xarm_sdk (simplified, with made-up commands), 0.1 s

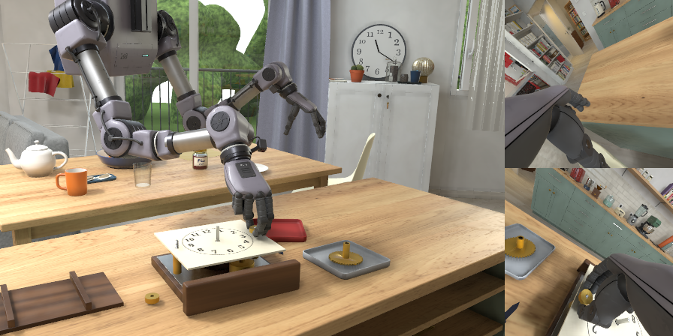R 606 -437 944, 0 1 -100, 72 -70 0, 27, tips 15 26 124, 22 68 125, 5 68 125, -12 41 60, -27 39 54. L 549 280 1026, 0 0 -100, -100 0 0, 96, tips 15 12 123, 26 -105 124, 5 -106 125, -16 -106 122, -40 -102 103. Base. Camera 889 -1375 1301, -29 93 -23, 95 30 2
right.set_servo_cartesian([605.6, -436.6, 943.9, -179.8, -0.6, 45.9])
right.set_gripper_position(240)
right.move_thumb(15.0, 25.6, 124.0)
right.move_index(22.3, 67.6, 124.8)
right.move_middle(5.0, 67.8, 124.9)
right.move_ring(-11.5, 41.1, 59.7)
right.move_little(-27.4, 38.6, 53.8)
left.set_servo_cartesian([549.5, 279.8, 1025.6, 180.0, 0.0, -90.0])
left.set_gripper_position(850)
left.move_thumb(15.0, 12.0, 123.1)
left.move_index(25.9, -105.4, 124.4)
left.move_middle(5.0, -106.2, 125.3)
left.move_ring(-16.1, -106.3, 121.7)
left.move_little(-39.7, -102.0, 103.2)
base.move(0.0, 0.0, 0.0)

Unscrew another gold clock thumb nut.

right.set_servo_cartesian([606.3, -436.1, 942.9, -179.8, -0.1, 18.9])
right.move_thumb(15.0, 25.4, 124.0)
right.move_index(22.0, 67.7, 124.8)
right.move_middle(5.0, 67.6, 124.8)
right.move_ring(-11.5, 40.1, 64.6)
right.move_little(-27.4, 37.6, 58.8)
left.set_servo_cartesian([549.4, 279.8, 1025.5, 180.0, 0.0, -90.0])
base.move(0.1, 0.0, 0.0)
